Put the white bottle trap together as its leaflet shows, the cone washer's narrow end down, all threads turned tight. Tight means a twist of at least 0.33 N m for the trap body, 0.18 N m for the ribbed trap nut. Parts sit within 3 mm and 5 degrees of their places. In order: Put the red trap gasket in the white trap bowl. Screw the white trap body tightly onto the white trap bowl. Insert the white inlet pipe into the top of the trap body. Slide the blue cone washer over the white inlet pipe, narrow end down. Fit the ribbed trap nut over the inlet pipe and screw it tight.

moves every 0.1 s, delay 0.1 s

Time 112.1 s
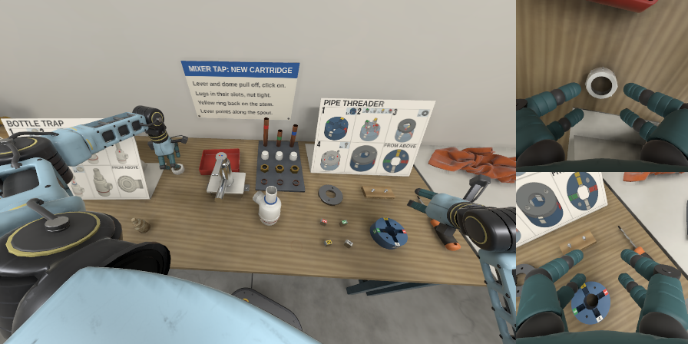C550 R623607305538571559584500446046t519469631i519531631m481531631r481469631e606603204 L414635369500600500522500403046t519531615i519469615m481469615r481531615e398559297 E525550

L501499499500500500500
hold
hold
hold
hold
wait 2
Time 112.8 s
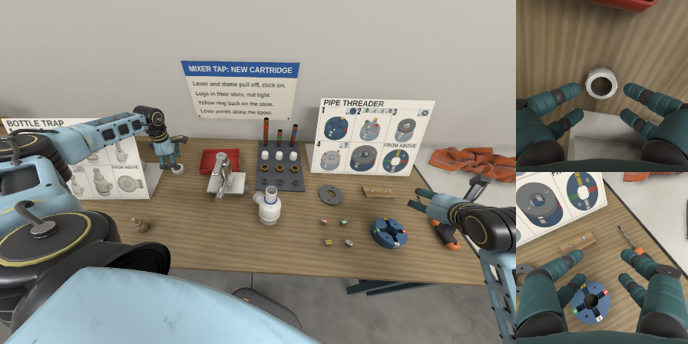C550 R623607305538571559584500446046t519469631i519531631m481531631r481469631e606603205 L415635369500600500522500402046t519531615i519469615m481469615r481531615e399558297 E525550

hold
L501499498
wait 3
L500505499
L500511500
L501517500
L501519500
L501519499
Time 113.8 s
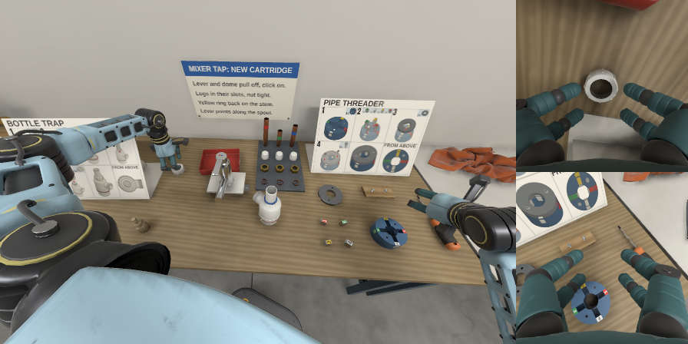C550 R623607305538571560584500446046t519469631i519531631m481531631r481469631e606603205 L415638370500600500522500402046t519531615i519469615m481469615r481531615e399559298 E525550

L500518499
L501515499
L501512499
L500507499
hold
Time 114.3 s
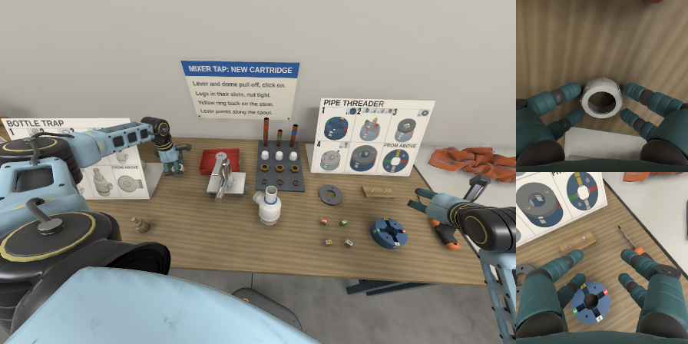C550 R623607305538571560584500446046t519469631i519531631m481531631r481469631e606603205 L415645370500600500522500402046t519531615i519469615m481469615r481531615e401562300 E525550

hold
hold
Lt500491494i500509494m500509494r500491494
Lt500490494
Li500509495m500509495r500491495
Lt500499500i500504499m500504499r500496499
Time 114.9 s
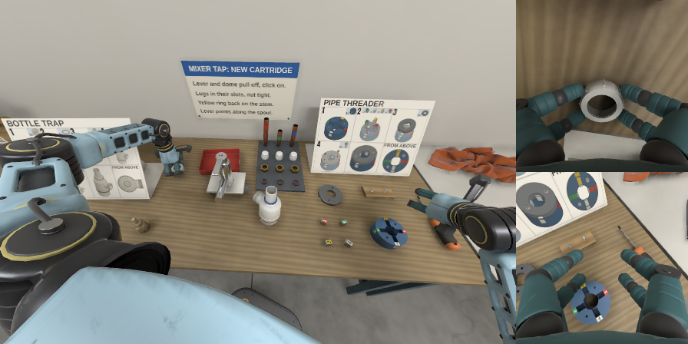C550 R623607305538571559584500446046t519469631i519531631m481531631r481469631e606603205 L415646370500600500522500402035t519525611i519474612m481474611r481526611e401562300 E525550

Lt500492496i500515493m500515493r500486493
Lt500485491i500524485m500524485r500477485
Lt500482488i500526481m500526481r500474481
Lt500484489i500524482r500475482
Lt500485491i500523484m500523483r500477484
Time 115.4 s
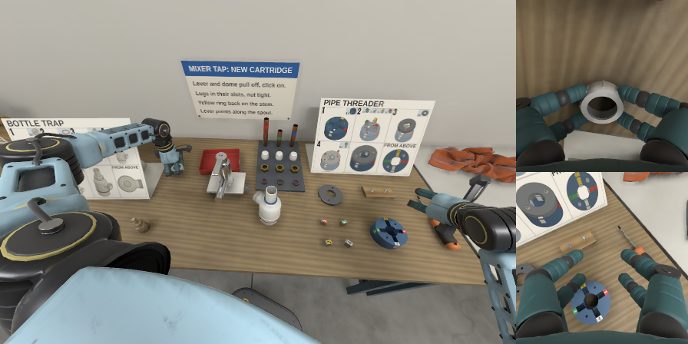C550 R623607305538571559584500446046t519469631i519531631m481531631r481469631e606603205 L415646370500600500522500402031t519524610i519477611m481477611r481524610e401562300 E525550

Lt500487493i500521485m500522485r500479486
Lt500488494i500520487m500521486r500480487
Lt500489495m500520487r500480488
L501498498i500519488m500519488r500481489
L501490498t500489495i500518489
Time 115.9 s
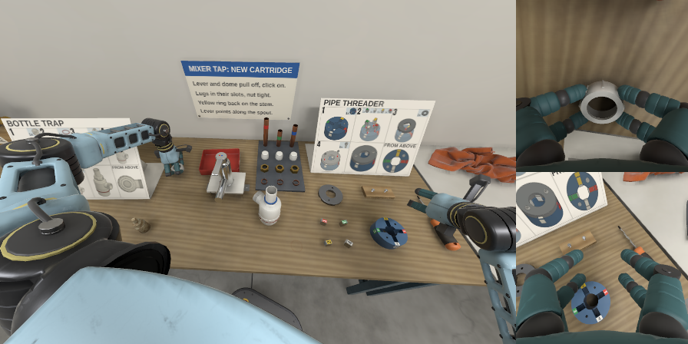C550 R623607305538571559584500446046t519469631i519531631m481531631r481469631e606603205 L415646370500600500522500402031t519524610i519477611m481476611r481524611e401562300 E525550

L501479498501498500500r500482489
L501463498507488501500t500485492i500523484m500523483r500477484
L502450496515475503500t500485491i500524483m500524482r500476482
L507438493523462502500
L514431488528453499500t500486492i500523484m500523483r500477484
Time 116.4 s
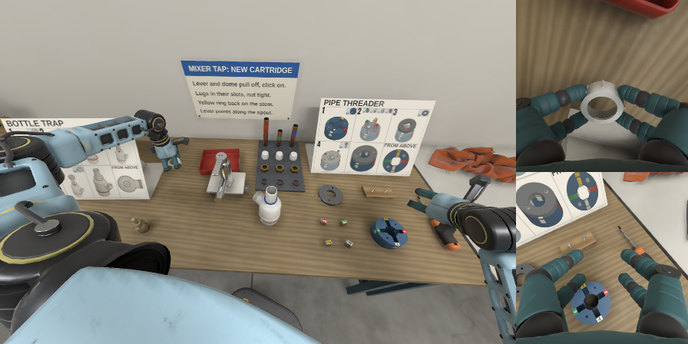C550 R623607305538571559584500446046t519469631i519531631m481531631r481469631e606603204 L415637369498600506533507406030t519523610i519477611m481477611r481524611e397558295 E525550

L523429483530449493500t500487493i500521486m500521485r500479486
L531431480531449488500t500488494i500520487m500520486r500480487
L540438477529450481500t500489495i500519488m500519487r500481488
L547445478528452475500t500490495i500518489m500518488r500482489
L553453487524454468500
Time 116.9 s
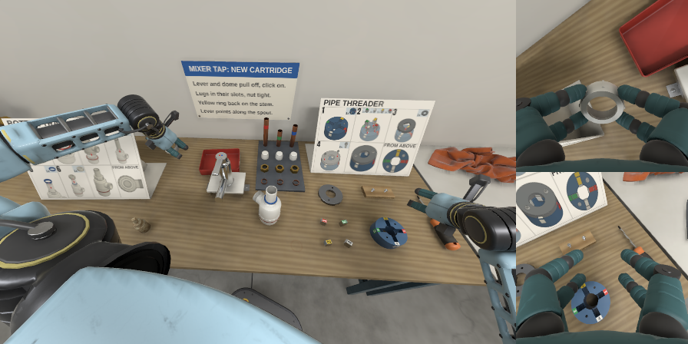C550 R623607306538571559584500446046t519469631i519531631m481531631r481469631e606603205 L426606364489588546589529466031t519524610i519477611m481477611r481524611e388548278 E525550

L557460498521456464500i500517490m500518489
L564468506515459459500t500488494i500520487m500520486r500479487
L569473507510460456500t500485492i500523483m500523483r500476483
L573476501503463455500t500486492i500523484r500477484
L573476492497465456500t500487494i500521486m500521485r500479486
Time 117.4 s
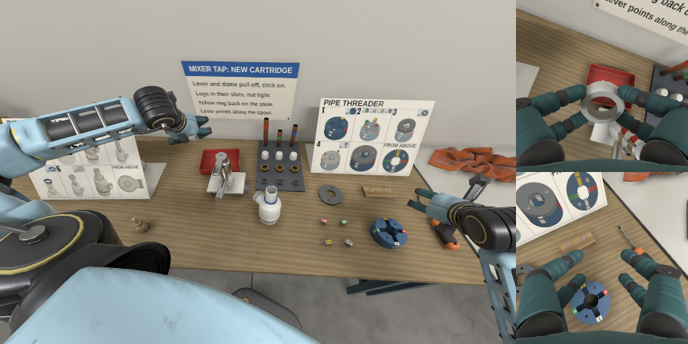C550 R623607306538571559584500446046t519469631i519531631m481531631r481469631e606603205 L449592364498578563596484523031t519524610i519477611m481477611r481524611e389550283 E525550

L572476481492467458500t500489495i500519488m500520487r500480488
L569476472487468461500i500518488m500519488r500481488e529505541
Re500498500 L566478463483468465500t500490495i500518489m500518488r500482489e532501540
L562482456479468468500t500488494i500520487m500520486r500479487
L557488448476467473500t500486492i500523484m500523483r500477484
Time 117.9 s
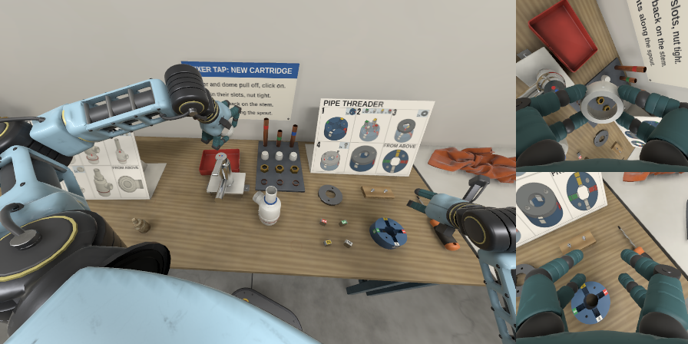C550 R623607306538571559584500446046t519469631i519531631m481531631r481469631e606603205 L482582355516582555544444570031t519524610i519477611m481477611r481524611e400553300 E525550

L552493443473466477500t500485492i500523483m500523482r500476483
L547501438471465482500t500486492i500522484m500522483r500477484
Re501500501 L542508436470463487500t500488494i500520486m500520486r500479486e546502529
L538518437470461492500t500489495i500519488m500519488r500481488e548503526
L534527442470459498500i500518489m500518489r500482489
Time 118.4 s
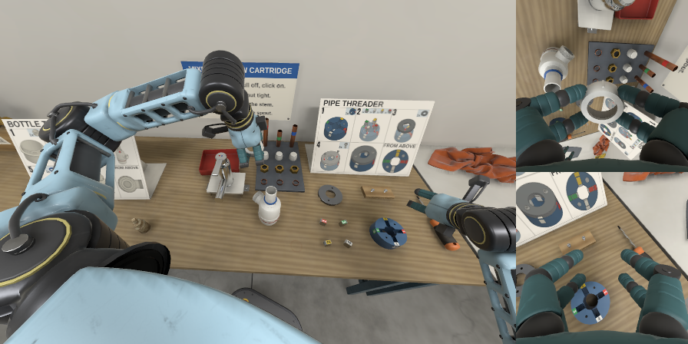C550 R623607305538571559584500446046t519469631i519531631m481531631r481469631e606603205 L501581333520592534492467594031t519524610i519477611m481477611r481524611e418554314 E525550

L528536455473460503500t500490495i500517489
L522541469477462507500t500486492i500522484m500522484r500478484
L514539483482468509500t500485492i500523484m500523483r500476483
L507533492487475508500i500523483
L502521497493484506500t500486493i500522485m500522484r500477484
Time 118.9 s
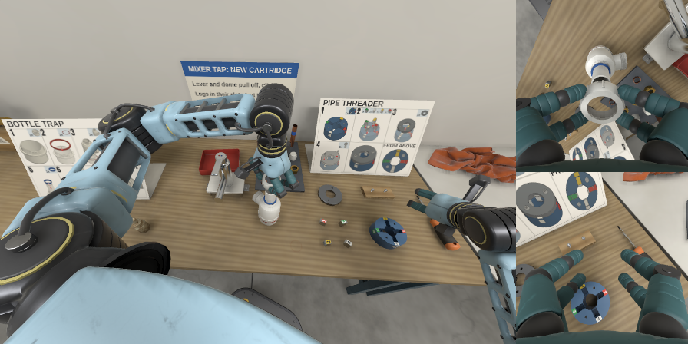C550 R623607305538571559584500446046t519469631i519531631m481531631r481469631e605603205 L513596314504600504438499579031t519524610i519477611m481477611r481524611e436558322 E525550

Lt500488494i500520487m500520486r500479486
Lt500489495i500518488m500519488r500481488
Lt500490496i500517490m500518489r500482489
Lt500488494i500520487m500520486r500479486
Lt500485492i500523484m500523483r500476483
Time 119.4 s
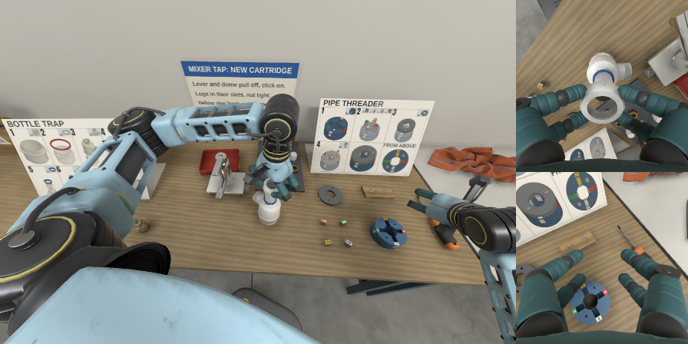C550 R623607305538571560584500446046t519469631i519531631m481531631r481469631e606603204 L513600314499600500431499572031t519524611i519477611m481477611r481524611e439560322 E525550

Lt500484491i500524483m500524482r500476482
Li500524482r500475481
L498500500t500486492i500522484m500523483r500477483
Lt500488494i500520487m500520486r500479486
Lt500489495i500518489m500518488r500481488
Lt500490495i500517490m500517489r500483489
Lt500488494i500519488m500519487r500480487
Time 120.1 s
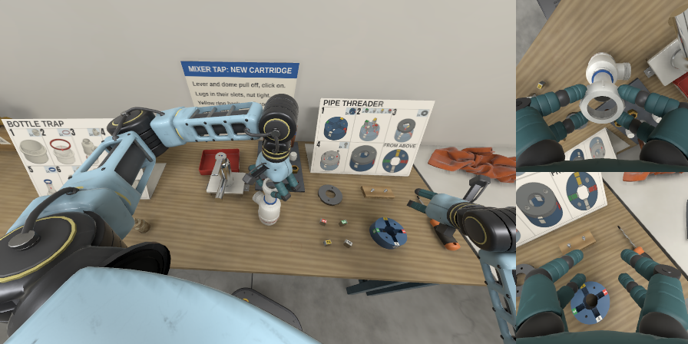C550 R623607305538571560584500446046t519469631i519531631m481531631r481469631e606603204 L513600314500600500431499572031t519524611i519477611m481477611r481524611e439560322 E525550

Lt500485491i500523483m500523482r500476482
Li500524482m500524482
L499501499t500484491
L499503500t500486492i500523484m500523483r500477483
L499505500t500488494i500520487m500520486r500479486
L499507500t500489495i500518489m500518488r500481488
L499507499t500490495i500517489m500517489r500482489
L499507499t500491496i500516491m500516490r500483490
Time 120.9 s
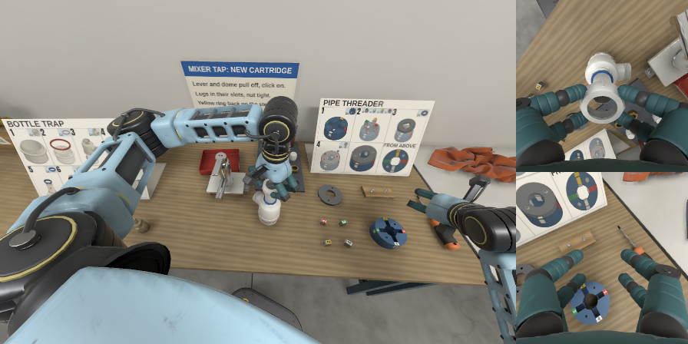C550 R623607305538571560584500446046t519469631i519531631m481531631r481469631e606603204 L513601315500600500431499572031t519524611i519477611m481477611r481524611e438561322 E525550

L499507499t500485491i500523483m500523483r500476483
L499507499t500484490i500524482m500524482r500475481
L499507499
L499506499t500486492i500523484m500523483r500477483
L499506499t500488494i500520486m500520486r500479486
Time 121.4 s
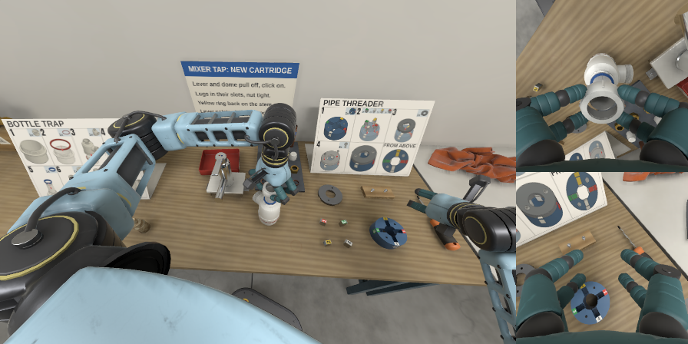C550 R623607305538571560584500446046t519469631i519531631m481531631r481469631e606603204 L513605314500600500431499572030t519523610i519477611m481477611r481523611e438562322 E525550

L499506499t500489495i500519488m500519488r500481488
L499505500t500490496i500517490m500518489r500482489
L500504500t500491496m500517490r500483490
L500504500t500488494i500519488m500519488r500480487
L500504499t500485491i500523483m500523483r500476482
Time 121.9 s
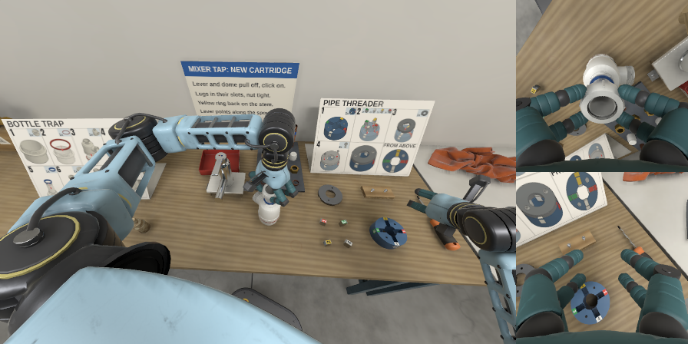C550 R623607305538571560584500446046t519469631i519531631m481531631r481469631e606603204 L513607315500600500431499572031t519524611i519477611m481477611r481524611e438563321 E525550

L499504499t500484490i500524482m500524482r500475481
L499505499
L499506499t500486492i500523484m500523484r500477483
L499507499t500488494i500520486m500520486r500479486
L499507499t500489495i500519488m500519488r500481487
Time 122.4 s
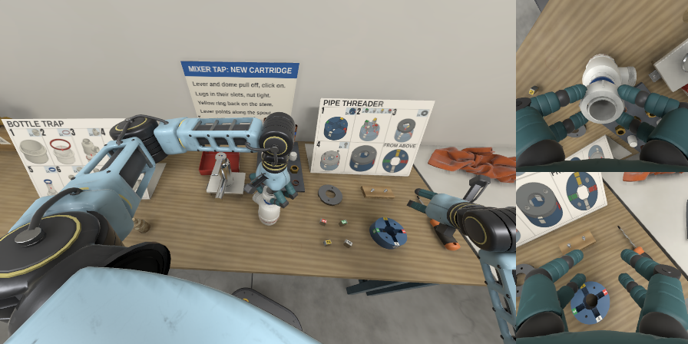C550 R623607305538571560584500446046t519469631i519531631m481531631r481469631e606603204 L513610315499600500431499572031t519524610i519477611m481477611r481523611e438564321 E525550

L499507499t500490495i500517489m500517489r500482488
L499506499t500491496i500516490m500517490r500483489
L499506499t500486492i500522484m500522484r500477483
L499507499t500484491i500524482m500524482r500475481
L499507499
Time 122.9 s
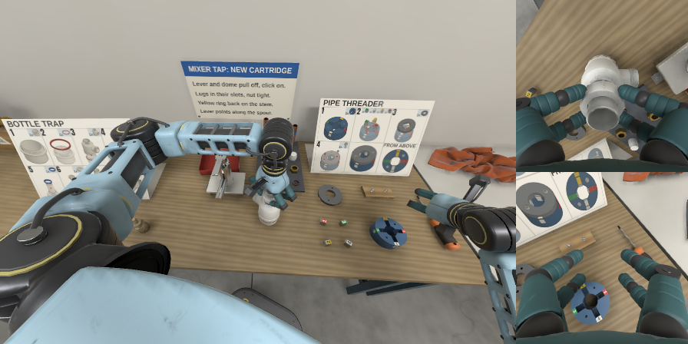C550 R623607305538571560584500446046t519469631i519531631m481531631r481469631e606603204 L513613315500600500431499572031t519524611i519477611m481477611r481524611e437566321 E525550

L499506499t500485491i500523483m500523483r500476482
L500505499t500487493i500521486m500521486r500479485
L500505499t500489494i500518488m500519488r500481487
L500505499t500490496i500517490m500517490r500482489
L499505499t500491496i500516490r500483490
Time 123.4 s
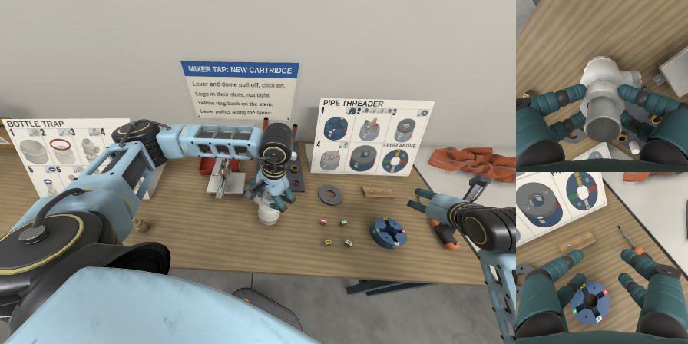C550 R623607305538571560584500446046t519469631i519531631m481531631r481469631e606603204 L513615314499600500431499572031t519524610i519477611m481477611r481524611e437567321 E525550

L499504500t500490495i500518489m500518489r500482488
L499503500t500485491i500523483m500523483r500476482
L499502500t500484490i500524482m500524482r500475481
L499501499
Lt500485491
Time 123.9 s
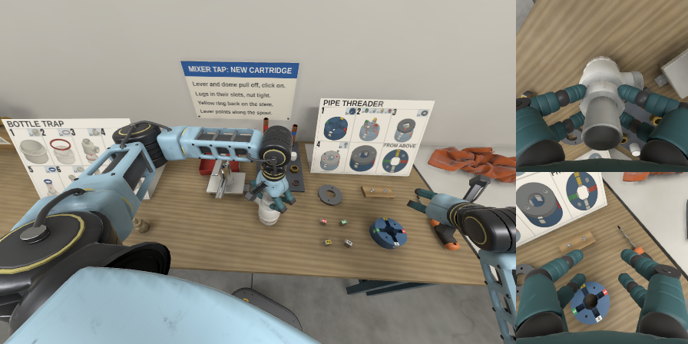C550 R623607305538571560584500446046t519469631i519531631m481531631r481469631e606603205 L513617315500600500431499572031t519524610i519477611m481477611r481524611e437567321 E525550

Lt500487493i500522485m500522485r500478484
Lt500488494i500519487m500519487r500480486
L499501499t500490495i500517489m500518489r500482488
L499505499t500487493i500521486m500521486r500478485
L499509499500502500500t500485491i500523483m500523483r500476482
L499510498499519500500i500524483m500524482r500475481
L499510498499541500500
L499510498499560500500i500522485m500522485r500477484
L499510499500569500500t500486492i500521486m500521486r500478485
L499509499500572500500i500520487m500520487r500479486
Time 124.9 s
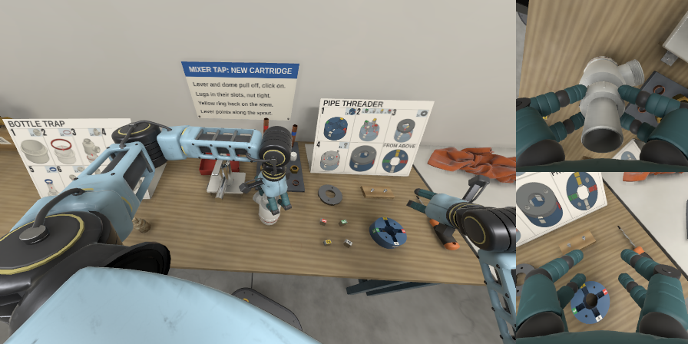C550 R623607306538571560584500446046t519469631i519531631m481531631r481469631e606603205 L513618315500600500470500595030t519524610i519477610m481477610r481524610e437567321 E525550

L499509499500572501500t500487493r500479487
L499509499500572501500t500486493r500478486e501496501
L499509499500572501500t500486492i500521486m500521486e501496501
L499509499500573500500e500495501
L500509499500573500500
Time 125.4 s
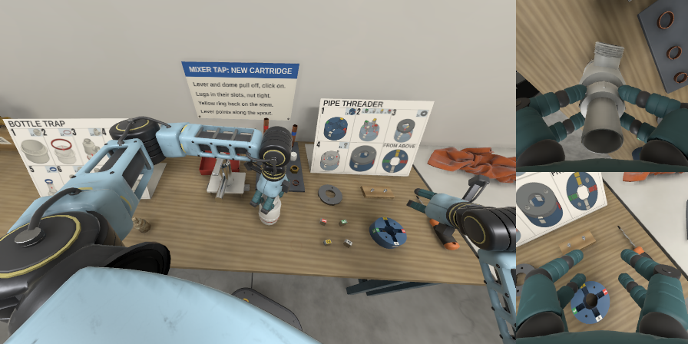C550 R623607306538571560584500446046t519469631i519531631m481531631r481469631e606603205 L513618315500600500566500575031t519524609i519477610m481477610r481524610e437565322 E525550

L500509499500573500500i500522486m500522486r500477485
L500509498500572501500
L500509498500572501500t500485492i500522485m500522485
L500509498500572500500
L500509498500573500500
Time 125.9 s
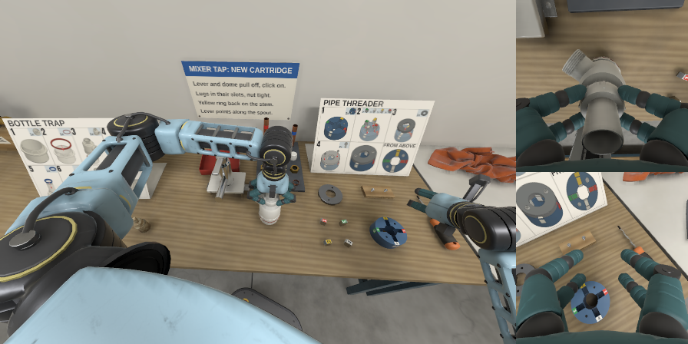C550 R623607306538571560584500446046t519469631i519531631m481531631r481469631e606603205 L513618315500600500598500481031t519524609i519477610m481477610r481524610e438562322 E525550

L500509498500573500500
L500509498500573500500
L500509498500572500500e500495501
L499509498500572500500e501497500
L499509498500572501500e500496501
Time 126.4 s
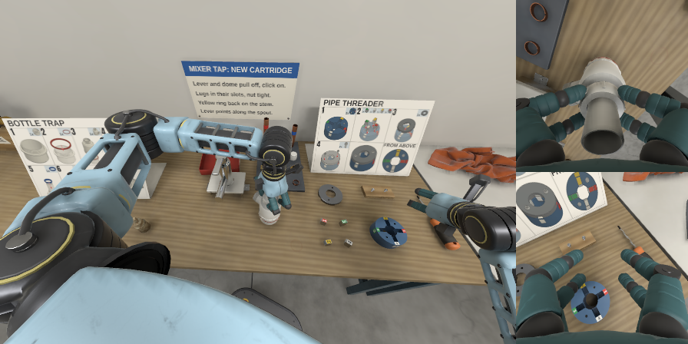C550 R623607306538571560584500446046t519469631i519531631m481531631r481469631e606603205 L513618315500600500543500410031t519524609i519477610m481477609r481523610e437561322 E525550

L499509498500573501500
L499509498500573501500
L499509498499573500500
L499509498499572500500
L499509498500572500500
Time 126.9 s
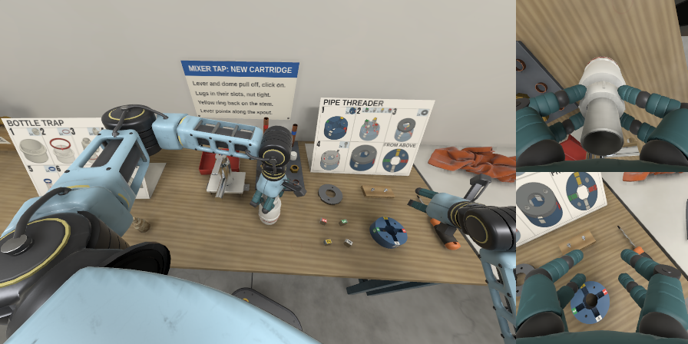C550 R623606306538571560584500446046t519469631i519531631m481531631r481469631e606603205 L513617315500600500435500424030t519523609i519477610m481477609r481523610e437558323 E525550

L499509498500571501500
L499509498500554501500
L499509498500531501500
hold
hold
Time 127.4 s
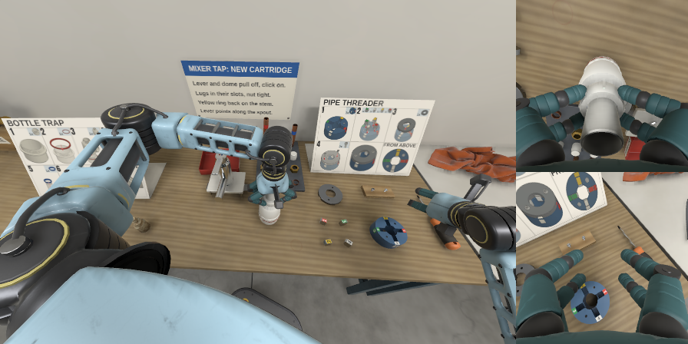C550 R623606306538571560584500446046t519469631i519531631m481531631r481469631e606603205 L513617315500600501401500489030t519524609i519477609m481477609r481524610e437557323 E525550

L499509498499501500500
hold
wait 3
L499503498t500490495i500516491m500516491r500484491
L499498498t500498499i500504498m500504498r500496498
Lt500501500i500499500m500499500r500501500
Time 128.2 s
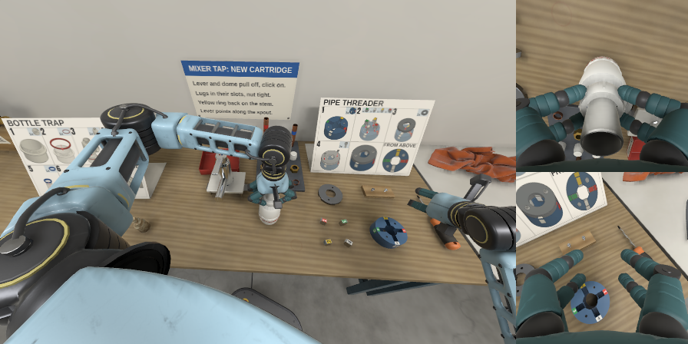C550 R623606306538571560584500446046t519469631i519531631m481531631r481469631e606603206 L513617315501600500400501492030t519524609i519477610m481477610r481524610e437557323 E525550

L499498498500497500500t500502501i500498501m500498501r500502501
L499498499500477500500t500503503i500496503m500496503r500503503
L500499499500454500500t500511509i500490508m500490508r500510508e503499500
L500500499500435500500t500512509i500489508m500489508r500511508
L500500499500428500500t500507505i500493505m500492505r500508505
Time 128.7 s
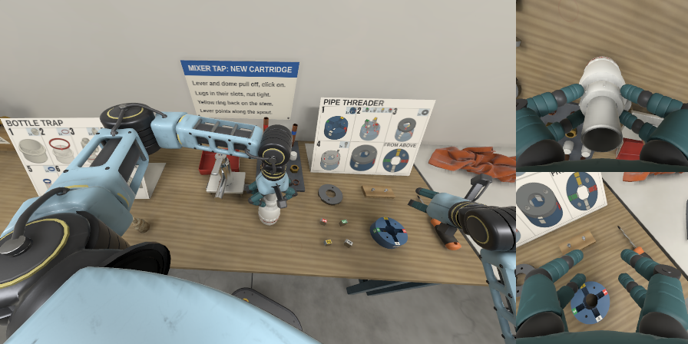C550 R623606305538571560584500446046t519469631i519531631m481531631r481469631e606603205 L513617315500600500404500471041t519529613i519471613m481472613r481529613e437557322 E525550

L499500499500426500500t501500500i500498501m500498501r500502501
L499499499500426500500t500497498i500501499m500501499r500499499
L499500499500426500500m500502499r500498499e501502500
L499500499500427500500i500501499
L499500499500427500500
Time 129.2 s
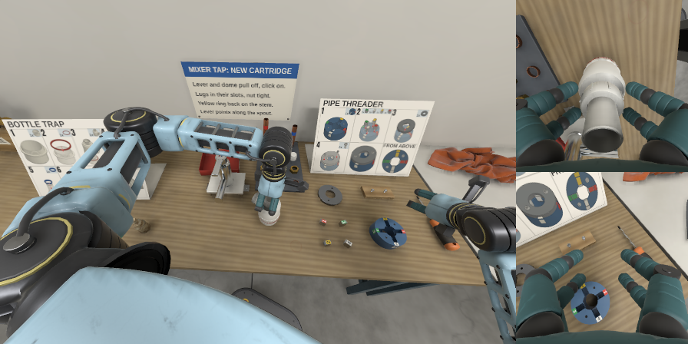C550 R623607305538571560584500446046t519469631i519531631m481531631r481469631e606603204 L513618314500600500478500402052t519534617i519466617m481466617r481534617e437559322 E525550

L499500499500427500500
L499500499500426500500
L500500500501426500500
L499500499500426500500e501501500
L499500499500426500500
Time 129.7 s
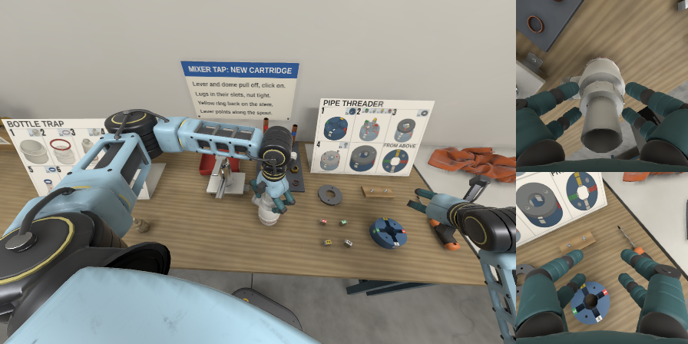C550 R623607305538571560584500446046t519469631i519531631m481531631r481469631e606603204 L513617315500600500575500434051t519534617i519466617m481466617r481534617e437561322 E525550

L499499499500426500500
L499500499500426500500
L500500499500427500500
L500500500500427500500
L499500499500426500500
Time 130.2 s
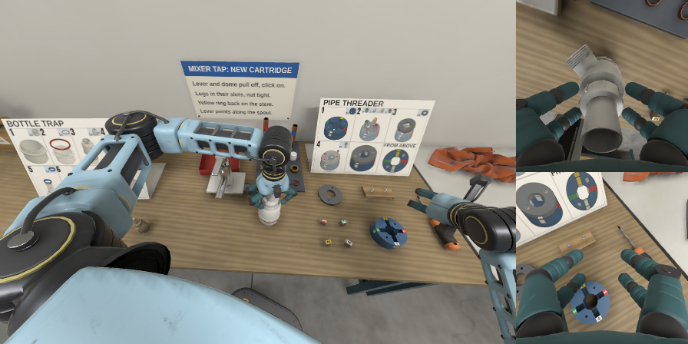C550 R623607305538571560584500446046t519469631i519531631m481531631r481469631e606603205 L513617314500600500594500534051t519534617i519466617m481466617r481534617e437562322 E525550

L499500499500426500500
L499499499500426500500
L499500499500430500500t500493495i500507495m500507495r500493495e502501500
L500500500500450500500t500490492i500511492m500510492r500490492
L500500500500473500500t500490493i500510493m500510493r500490493
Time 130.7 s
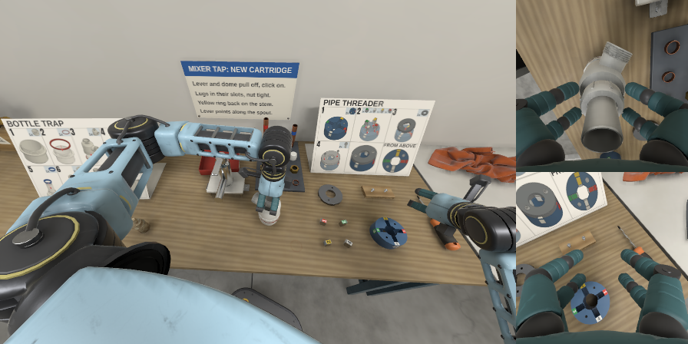C550 R623607305538571560584500446046t519469631i519531631m481531631r481469631e606603205 L513617314500600500516500599049t519532616i519467616m481467616r481533616e437564321 E525550

Lt500492497i500508496m500508496r500492496
L499499499t500498499i500504499m500504499r500496499
Lt500491496i500516493m500516493r500485493
Lt500484490i500525484m500525484r500476485
Lt500482488i500526480m500527481r500474481
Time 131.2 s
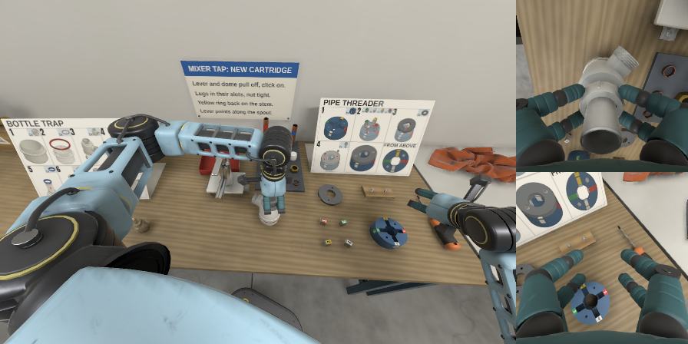C550 R623607305538571560584500446046t519469631i519531631m481531631r481469631e606603205 L513617315500600500492500600034t519525610i519475611m481474611r481525611e437563321 E525550

L499500499500501500500t500484490i500524483m500524483r500476483
L499505499500506500500t500488493i500519488m500519488r500481488
L499509499500514500500t500489494i500518489m500518489r500482489
L499509499500533500500
L499509499500552501500t500487493i500520487m500521487r500480487
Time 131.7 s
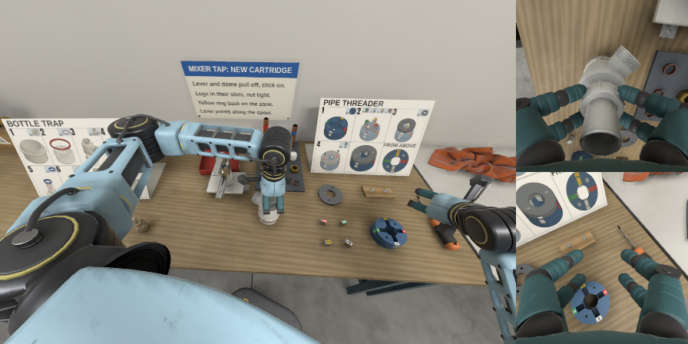C550 R623607305538571560584500446046t519469631i519531631m481531631r481469631e606603205 L513618315500600500498500600031t519524609i519476611m481476611r481524611e437564321 E525550

L500508499500566501500t500485491i500522484m500523484r500477484
L500508498500571501500t500484489i500524482m500524482r500475482
L500508498500573500500
L500507498500573500500t500485490i500523483m500523483r500476483
L500507498500573500500t500485491i500523484m500523484r500477484
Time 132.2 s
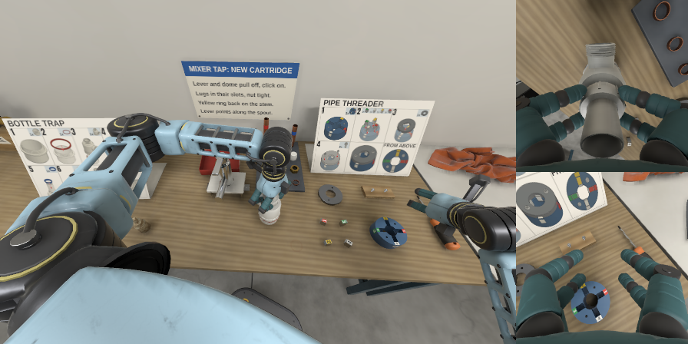C550 R623607306538571560584500446046t519469631i519531631m481531631r481469631e606603205 L513618315500600500575500567031t519524609i519477610m481477610r481524610e437563322 E525550

L500507498500573500500
L499507498501573500500e500494501
L499507498501573500500
L498507498501573500500
L498507498500573500500
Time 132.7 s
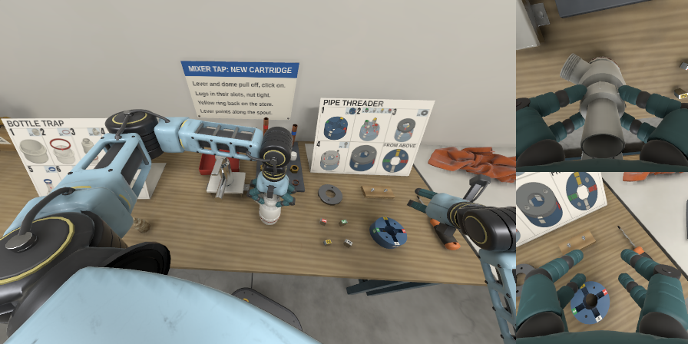C550 R623607306538571560584500446046t519469631i519531631m481531631r481469631e606603205 L513618315500600500598500479031t519524609i519477610m481477610r481524610e437560322 E525550

L498507499500573500500
L498507499500573500500
L498507499500573500500
L498507499500573500500
L498507499499573500500
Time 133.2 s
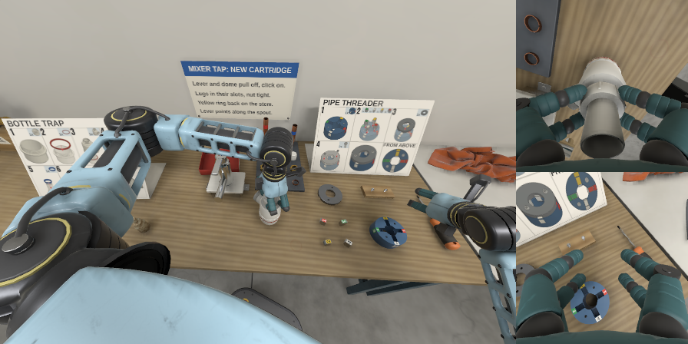C550 R623607306538571560584500446046t519469631i519531631m481531631r481469631e606603205 L513618315500600500520501402031t519524609i519477610m481477610r481524610e438559323 E525550

L497507499499573500500
L497507499499573500500e499497500
L497507499500573500500e499496500
L497507499500573500500e500497500
L497507499499569500500e500499500
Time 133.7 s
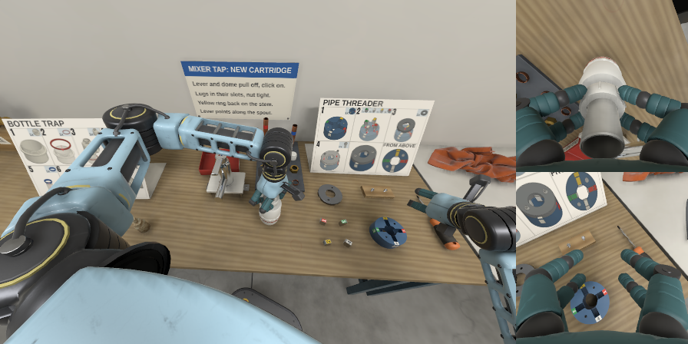C550 R623607306538571560584500446046t519469631i519531631m481531631r481469631e605603205 L513619315500600501425500433031t519524609i519477610m481477610r481524610e437557323 E525550

L497507499499549500500
L497507499499527500500
hold
hold
hold
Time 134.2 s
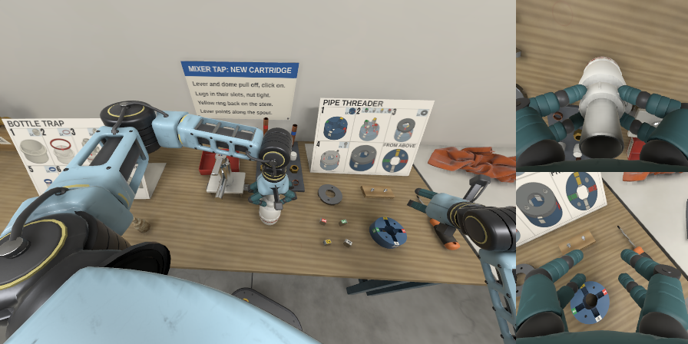C550 R623607306538571560584500446046t519469631i519531631m481531631r481469631e606603205 L514618315501600501400501491031t519523609i519477610m481477610r481524610e437556323 E525550

hold
L498502499t500492496i500513493m500513493r500487493
L499497499t500499500i500500501m500500499r500501500
Lt500501501i500498500m500498500r500502500
L500497499500496500500t500502502i500498501m500498501r500503501
L500498498500477500500t500508506i500492505m500492506r500508506
L500498498500454500500t500512509i500490507m500490508r500510508
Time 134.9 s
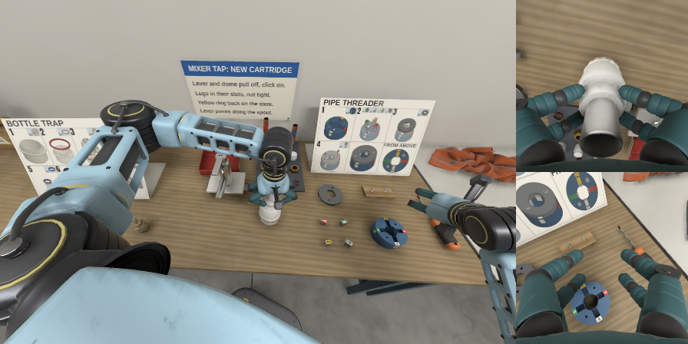C550 R623607305538571559584500446046t519469631i519531631m481531631r481469631e606603205 L514618315500600500400500491036t519526610i519474611m481473611r481526610e438556322 E525550

L499499498500436500500t500511508r500510508
L499500499500428500500t500503502i500496502m500497502r500504502
L499500500500426500500t500498499i500499500r500499500
L499500500500426500500i500501500m500502499e500501500
L499500500500426500500i500501500r500499499
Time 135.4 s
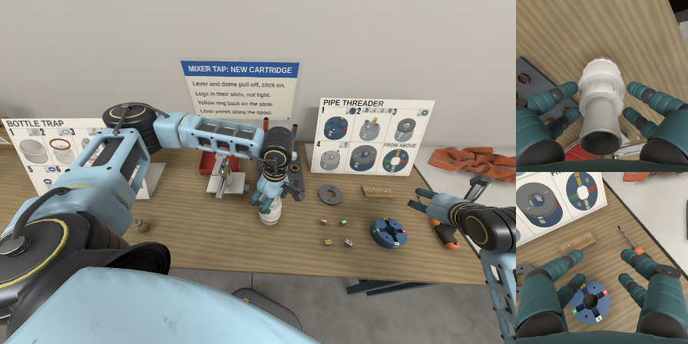C550 R623607305538571560584500446046t519469631i519531631m481531631r481469631e606603205 L514617314500600500439500420053t519535618i519466617m481465618r481535618e438557322 E525550

L499500499500426500500
L499500499500426500500
L499500499500427500500
L499500499501427500500
L499500499501426500500e500502500
